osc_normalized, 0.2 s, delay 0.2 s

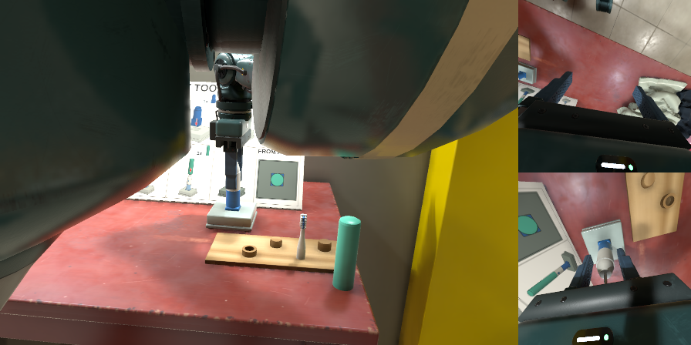R 575 -167 91, 0 0 -100, -98 20 0, 44. L 399 196 294, 0 0 -100, 0 100 0, 110. Base. Camera -99 -166 301, 96 -7 -28, -6 -100 3

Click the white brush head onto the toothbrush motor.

[-0.002, 0.006, 0.130, -0.001, 0.001, 0.008, 0.20, 0.000, 0.000, 0.000, 0.000, 0.000, 0.000, -1.00, 0.000, 0.000, 0.000]
